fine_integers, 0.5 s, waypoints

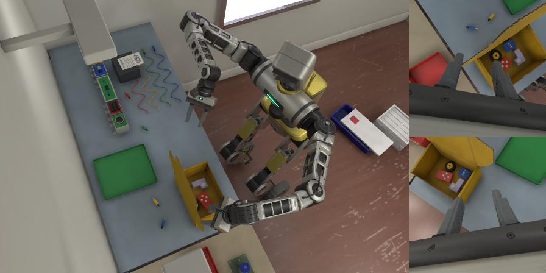R 431 -117 261, 59 33 -74, 49 -87 0, 45. L 620 226 267, 31 -48 -82, -84 -54 0, 45. Base. Camera 921 480 1575, -32 -35 -88, -80 60 6
43137,-11717,26119,-26803,-6974,-10413,4519,62028,22627,26665,24089,-13215,7621,4500,0,0,0

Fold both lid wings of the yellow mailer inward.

43300,-11561,26022,-26825,-6973,-10376,4519,62061,22864,26612,24072,-13196,7614,4500,190,18,32
